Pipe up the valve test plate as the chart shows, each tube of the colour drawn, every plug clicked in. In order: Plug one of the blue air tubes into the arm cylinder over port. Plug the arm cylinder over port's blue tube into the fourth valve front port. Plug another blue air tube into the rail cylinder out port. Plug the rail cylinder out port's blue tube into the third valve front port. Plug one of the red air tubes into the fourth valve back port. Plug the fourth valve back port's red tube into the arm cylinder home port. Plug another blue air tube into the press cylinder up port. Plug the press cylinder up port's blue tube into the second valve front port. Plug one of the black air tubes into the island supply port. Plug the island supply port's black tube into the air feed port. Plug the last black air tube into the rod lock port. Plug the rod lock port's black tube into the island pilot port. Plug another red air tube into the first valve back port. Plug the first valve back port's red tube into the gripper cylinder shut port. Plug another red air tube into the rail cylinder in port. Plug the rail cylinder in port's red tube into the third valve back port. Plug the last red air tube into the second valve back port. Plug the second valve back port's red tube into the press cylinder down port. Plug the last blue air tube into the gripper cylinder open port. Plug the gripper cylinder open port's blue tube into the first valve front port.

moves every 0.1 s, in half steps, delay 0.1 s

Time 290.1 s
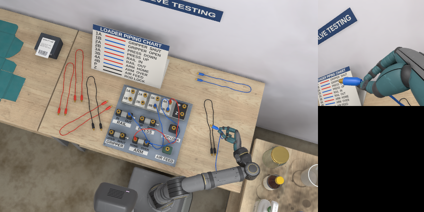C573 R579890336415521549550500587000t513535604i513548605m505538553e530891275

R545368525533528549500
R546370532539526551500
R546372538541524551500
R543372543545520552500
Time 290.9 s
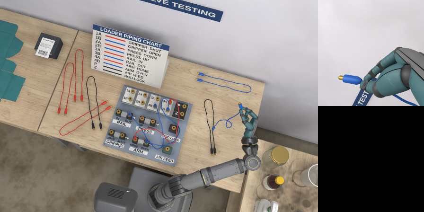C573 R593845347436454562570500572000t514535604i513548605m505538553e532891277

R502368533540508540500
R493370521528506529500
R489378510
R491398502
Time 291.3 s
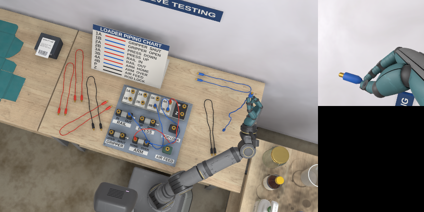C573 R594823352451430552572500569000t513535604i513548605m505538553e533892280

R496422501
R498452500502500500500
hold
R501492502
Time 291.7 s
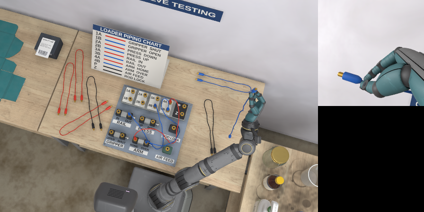C573 R593811352452429551573500569000t513535604i513548605m505538553e540895284

hold
hold
hold
hold
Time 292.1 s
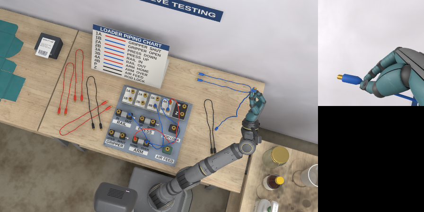C573 R593810352452428551573500569000t513535604i513548605m505538553e541896285

hold
hold
hold
hold
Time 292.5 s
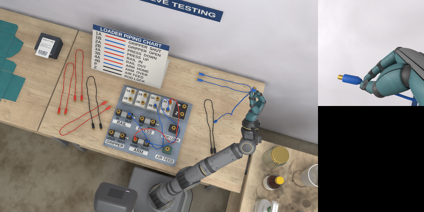C573 R593810352452428551573500569000t513535604i513548605m505538553e541896285

hold
hold
hold
hold
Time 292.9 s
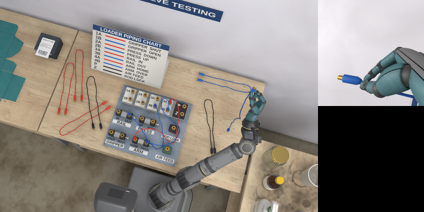C573 R593810352452428551573500569000t513535604i513548605m505538553e541896285

hold
hold
hold
hold
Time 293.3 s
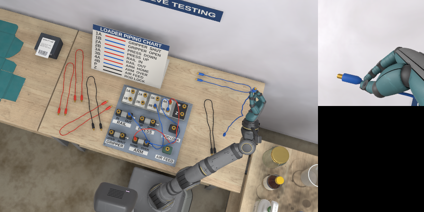C573 R593810352452428551573500569000t513535604i513548605m505538553e541896285

hold
hold
hold
hold
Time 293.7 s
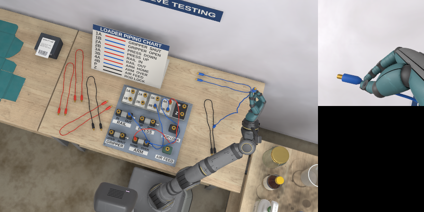C573 R593810352452428551573500569000t513535604i513548605m505538553e541896285

hold
hold
hold
hold
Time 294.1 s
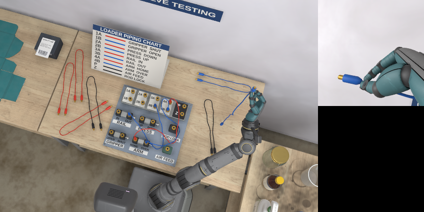C573 R593810352452428551573500569000t513535604i513548605m505538553e541896285

hold
hold
hold
hold
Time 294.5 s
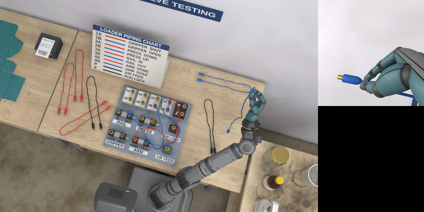C573 R593810352452428551573500569000t513535604i513548605m505538553e541896285

hold
hold
hold
hold
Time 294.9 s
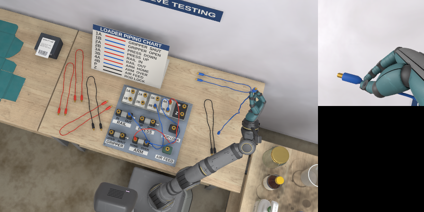C573 R593810352452428551573500569000t513535604i513548605m505538553e541896285

hold
hold
hold
hold
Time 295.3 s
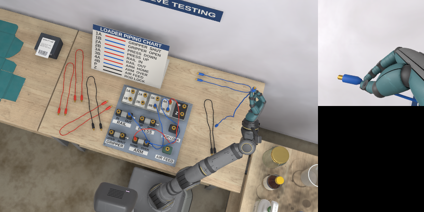C573 R593810352452428551573500569000t513535604i513548605m505538553e541896285

hold
hold
hold
hold
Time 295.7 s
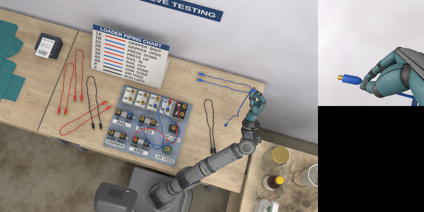C573 R593810352452428551573500569000t513535604i513548605m505538553e541896285

hold
hold
hold
hold
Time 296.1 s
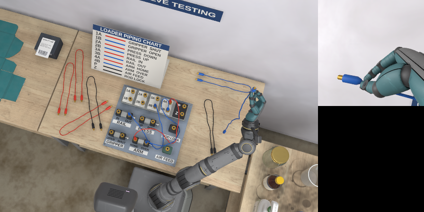C573 R593810352452428551573500569000t513535604i513548605m505538553e541896285

hold
hold
hold
hold
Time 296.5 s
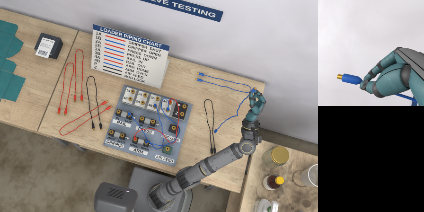C573 R593810352452428551573500569000t513535604i513548605m505538553e541896285

hold
hold
hold
hold
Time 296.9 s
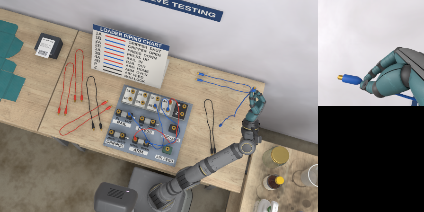C573 R593810352452428551573500569000t513535604i513548605m505538553e541896285

hold
hold
hold
hold
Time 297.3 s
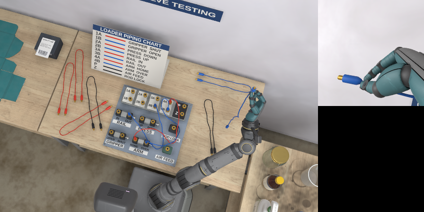C573 R593810352452428551573500569000t513535604i513548605m505538553e541896285

hold
hold
hold
hold
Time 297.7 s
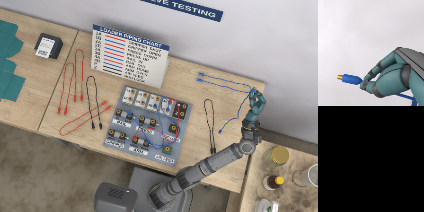C573 R593810352452428551573500569000t513535604i513548605m505538553e541896285

hold
hold
hold
hold
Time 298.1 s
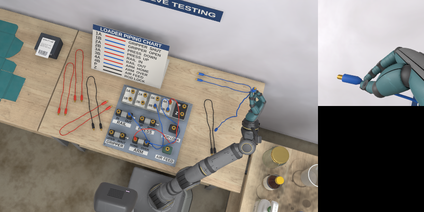C573 R593810352452428551573500569000t513535604i513548605m505538553e541896285

hold
hold
hold
hold
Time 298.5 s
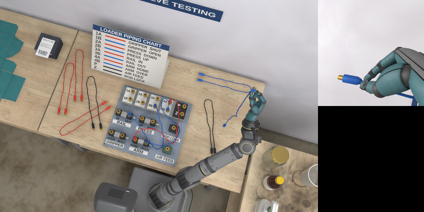C573 R593810352452428551573500569000t513535604i513548605m505538553e541896285

hold
hold
hold
B497503500
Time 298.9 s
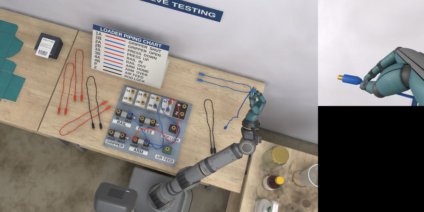C573 R593810352452428551573500569000t513535604i513548605m505538553e541896285

B489512500
B477525500
B468535500
B465539500
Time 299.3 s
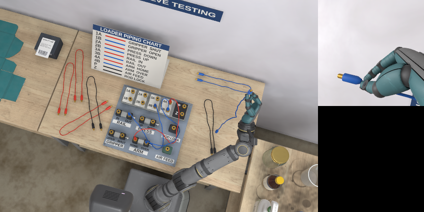C573 R589811350452428551573500569000t513535604i513548605m505538553e536896283

Rt500505498i501495498 B468535500
Rt500502499i501497499m500499501 B476526500
Rm500499502 B487513501
Rm500499503
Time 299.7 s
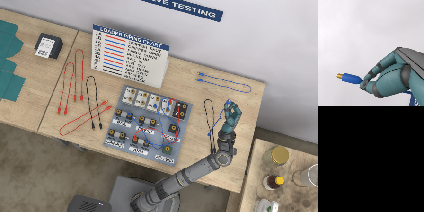C573 R569810341452428551573500569000t514534604i514548605m505538553e519896274

hold
hold
Rm500500501
hold
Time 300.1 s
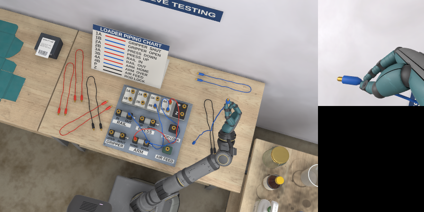C573 R570810341452428551573500569000t514534604i514548605m505537556e518896274

hold
hold
hold
hold
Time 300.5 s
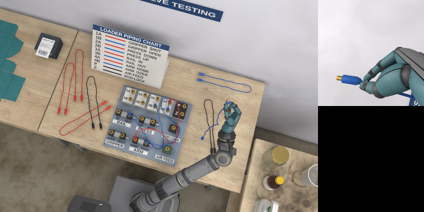C573 R570810341452428551573500569000t514534604i514548605m505537556e518896274

hold
hold
hold
hold
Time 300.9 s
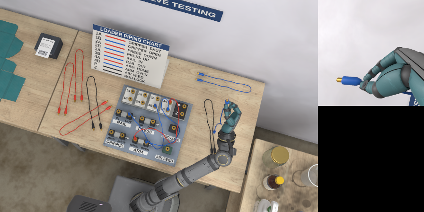C573 R570810341452428551573500569000t514534604i514548605m505537556e518896274

hold
hold
hold
hold
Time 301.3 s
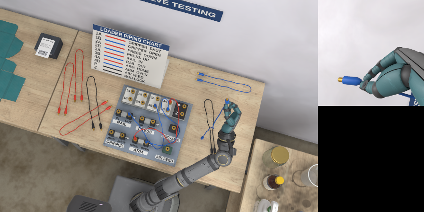C573 R570810341452428551573500569000t514534604i514548605m505537556e518896274

hold
hold
R499516494499498498500
R496532483495494495500
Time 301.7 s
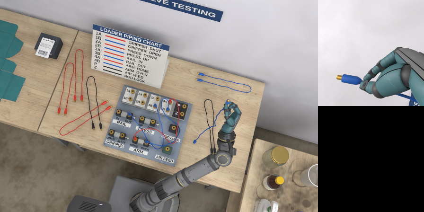C573 R570810341452428551573500569000t514534604i514548605m505537556e518896274

R492542457490486489500
R488540431483480484500t499503499
R486544412480474479500t499504499i500496499
R485552408477472474500t499505499i500495499m500500499
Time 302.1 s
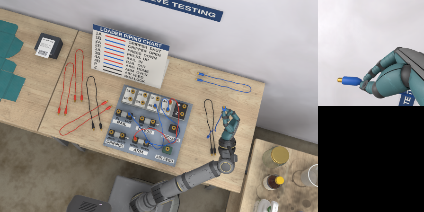C573 R568816334444434551567500574000t514534604i514548605m505537556e515894270

R494572431480470473500t500506498i501494498m500500498
R504590456482472473500t500507498i501493498
R512600482488480481500t500508497i501492497m500500498
R512600495m500501498
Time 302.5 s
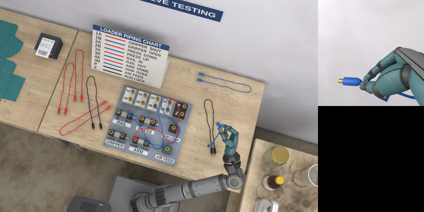C573 R567828323428449547555500583000t513534604i514547605m505537555e518895266

R506584501497496495500
R500564502
R500540502
hold
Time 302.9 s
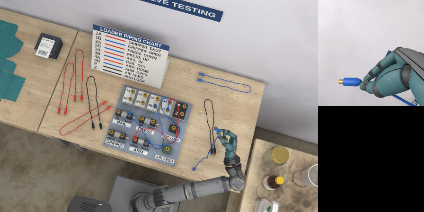C573 R568842322426452546553500585000t513534604i513547605m505538553e515893265

Rt500506498i501495498
Rt500503499i501497499m500499501
Rm500499502
Rm500499503
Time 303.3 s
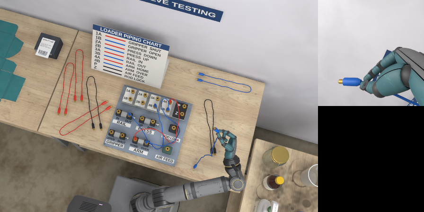C573 R568843322425452546553500585000t513534604i514548605m505538554e514893265

Ri500497499
hold
R501498504m500500501
hold
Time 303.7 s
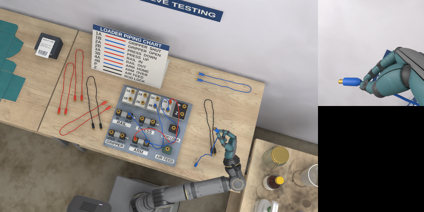C573 R568843322425452546553500585000t513534604i514548605m505537556e515893265

hold
R501500502
hold
hold
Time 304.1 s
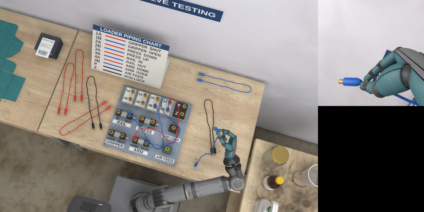C573 R568843323425452546553500585000t513534604i513548605m505537557e515893265

hold
hold
hold
hold
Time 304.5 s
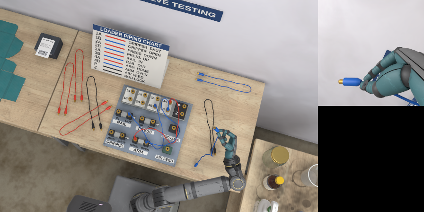C573 R568843323425452546553500585000t513534604i513548605m505537557e515893265

hold
hold
R487498511492502490500
R472498524485504478500
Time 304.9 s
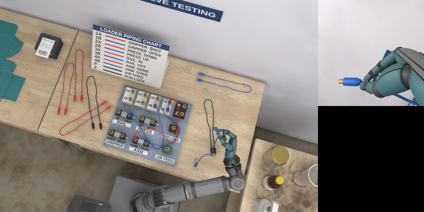C573 R568843323425452546553500585000t513534604i513548605m505537557e515893265

R457500543474506461500
R447506559467506449500
R438520578461508441500
R430536594456508436500
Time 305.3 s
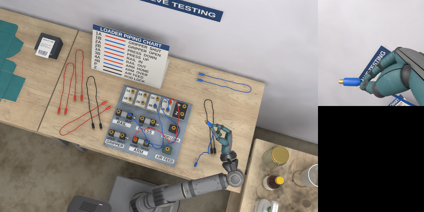C573 R561844330419475553555500583000t513534604i513548605m505537557e515893266

R423552607454510435500
R417564614454510435500t500504499i501496499
R412570617455510438500t500505498i501495498m500500499
R409574616456508442500t500506498i501494498
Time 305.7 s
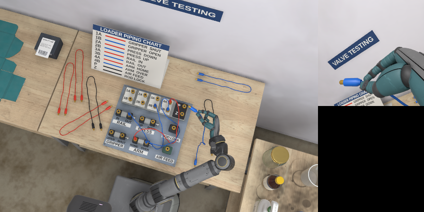C573 R548854347421518558559501581000t513534604i514548605m505537557e513893270

R401574612458508445500t500507498i501493498m500500498
R392572606459508449500t500508497i501492497m500500498
R383570595459508449500m500500498
R373568585458508451500m500501498
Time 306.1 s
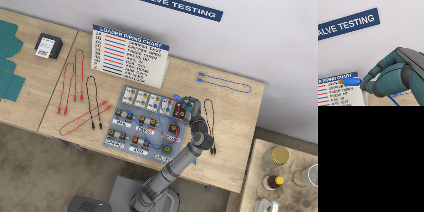C573 R533867365434554553563501578000t513534604i513547605m505537555e506892274

R366568571459508449500
R359570555457508449500
R363574533453508446500
R371576514448510442500
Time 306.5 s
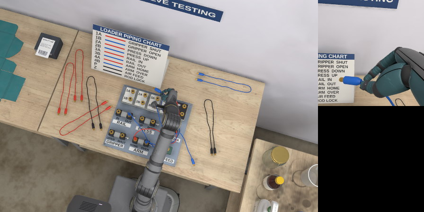C573 R511880375454580539566501575000t513535604i513548605m505538553e498892277

R395578493445510439500
R420584481443510439500
R452602476444510441500
R474622479449508449500
